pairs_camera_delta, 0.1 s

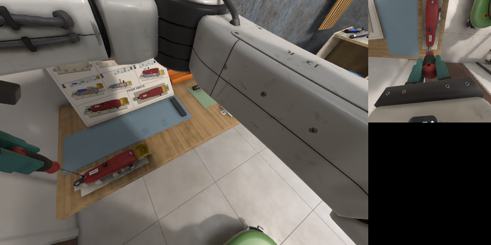R -312 73 249, 1 56 83, 69 59 -42, 31. Base. Head -28 54. Camera 1304, 0 -58 -81

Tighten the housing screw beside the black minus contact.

position x=+1 y=-2 z=+1 rotation rx=+0.0 ry=+16.1 rz=+21.7 grip=-5 | base forward=+0 left=+0 turn_left=+0.0
